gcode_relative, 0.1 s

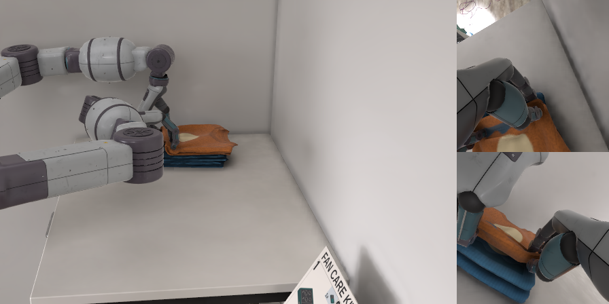R 759 327 67, 52 -10 -85, 83 -16 53, 2, tips 20 51 151, 31 72 154, 7 73 154. L 791 466 68, 51 -3 -86, 86 -6 51, 3, tips 26 -48 152, 30 -72 154, 6 -69 153. Base. Camera 266 -1342 775, 36 85 -39, 93 -38 3

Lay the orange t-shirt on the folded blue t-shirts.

T1 G91 G1 X-1.2 Y0.4 Z-2.0 A0.0 B0.0 C0.0 S0.0
T2 G91 G1 X-2.3 Y0.1 Z-1.0 A0.0 B0.0 C0.0 S0.0
M100 (base) -0.1 0.0 0.0
